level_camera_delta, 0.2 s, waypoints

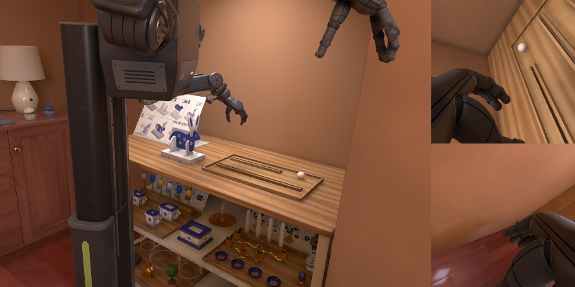R 220 1 535, 0 100 0, 99 0 -12, 81, tips 13 -10 103, 18 89 104, 3 90 105, -11 90 102, -24 88 86. L 104 314 1383, 11 92 37, -94 -2 34, 46, tips 12 -10 105, 20 -68 106, 5 -68 105, -8 -34 55, -18 -33 50. Base. Camera 532, 1 29 96, 100 -5 0

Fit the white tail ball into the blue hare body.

R500500500500500500500 L603537454510481495499t500499500m501500500r500500499l501500499 B500500500
